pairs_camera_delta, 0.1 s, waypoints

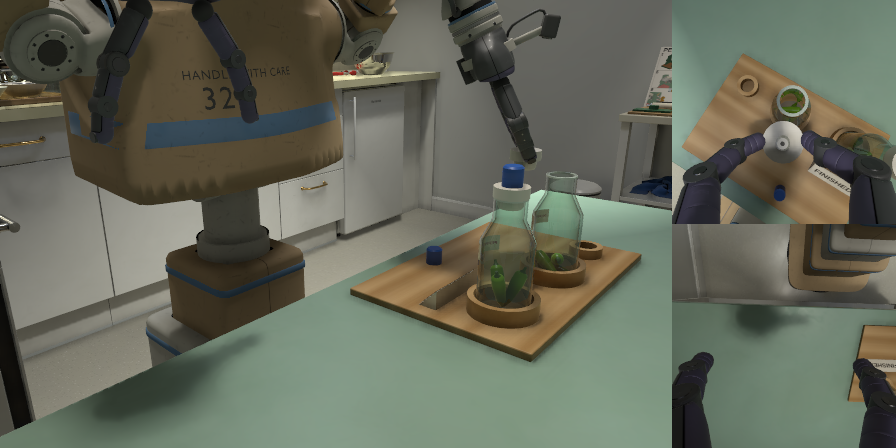R -136 -96 492, 2 95 31, 69 -24 69, 126, tips 0 -74 146, 0 74 147. L 236 -95 690, 43 88 21, -18 31 -93, 30, tips 0 23 145, 0 -24 146. Base. Camera 302, -2 -95 -31

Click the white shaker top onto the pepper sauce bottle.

R: position x=+1 y=+0 z=+0 | L: position x=+13 y=+1 z=-12 rotation rx=-0.2 ry=+2.5 rz=+0.8 grip=-15 thumb thumb_x=+0 thumb_y=-31 thumb_z=-15 index index_x=+0 index_y=+44 index_z=-26 | base forward=+0 left=+0 turn_left=+0.0
